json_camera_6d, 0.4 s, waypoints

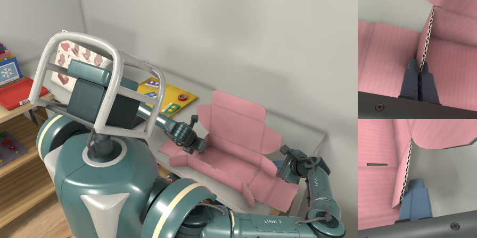R 364 172 1159, -33 8 94, 49 -84 24, 0. L 87 121 1255, 37 35 86, 81 33 -49, 2. Base. Camera 882, -2 -80 -60
{"right": {"position": [0.364, 0.172, 1.159], "rotation": [-0.810, -0.536, -0.238, 0.487, -0.841, 0.238], "gripper": 0.000}, "left": {"position": [0.087, 0.121, 1.255], "rotation": [0.459, -0.874, 0.159, 0.806, 0.334, -0.489], "gripper": 0.002}, "base": [0.000, 0.000, 0.000]}

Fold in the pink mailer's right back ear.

{"right": {"position": [0.319, 0.189, 1.138], "rotation": [-0.837, -0.545, -0.051, 0.507, -0.806, 0.306], "gripper": 0.000}, "left": {"position": [0.086, 0.132, 1.262], "rotation": [0.473, -0.862, 0.182, 0.804, 0.337, -0.491], "gripper": 0.003}, "base": [0.000, 0.000, 0.000]}
